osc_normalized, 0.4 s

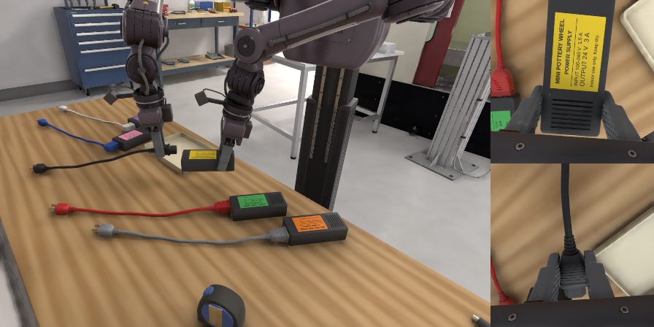R 512 -260 100, -5 7 -100, -78 -62 0, 25. L 449 -113 88, 14 -21 -97, -82 -57 0, 58. Base. Camera 1008 268 472, -75 -42 -50, -51 86 4

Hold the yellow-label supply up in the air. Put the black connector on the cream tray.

[-0.629, -0.188, -0.070, 0.012, 0.002, 0.253, 1.00, -0.004, -0.001, 0.002, 0.000, 0.000, 0.000, 0.13, 0.000, 0.000, 0.000]
